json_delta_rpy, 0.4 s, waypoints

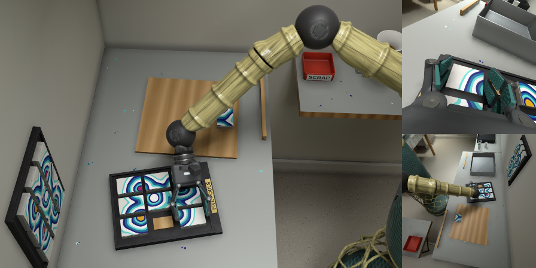R 706 263 46, -48 66 -58, 81 59 0, 78. Base. Camera 375 908 1384, 26 -55 -80, -90 -44 1

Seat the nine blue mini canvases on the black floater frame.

{"arm": {"position": {"x": 0.5, "y": -0.6, "z": 24.9}}, "base": {"forward": 0.2, "left": 0.0, "turn_left": 0.0}}
